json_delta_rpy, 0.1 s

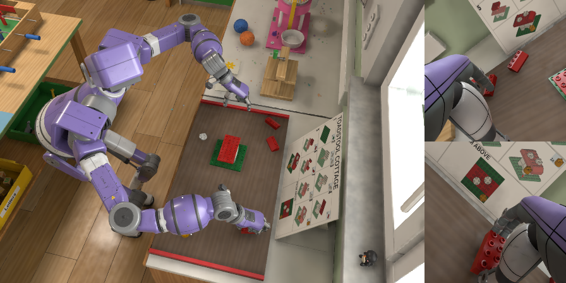R 675 -264 50, 0 0 -100, 98 22 0, 57, tips 15 12 124, 24 84 125, 7 84 125, -10 40 62. L 529 199 130, 0 0 -100, -100 0 0, 56, tips 15 2 125, 15 -95 125, 6 -43 74, -10 -40 66. Base. Camera 664 -801 1290, -13 56 -81, 97 24 0

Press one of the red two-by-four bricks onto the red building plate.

{"right": {"position": {"x": -7.9, "y": 15.5, "z": 6.6}, "rotation": {"roll": 0.0, "pitch": 0.0, "yaw": 3.5}, "grip": 0.44, "ring": {"ring_x": 0.0, "ring_y": 0.0, "ring_z": -1.8}}}
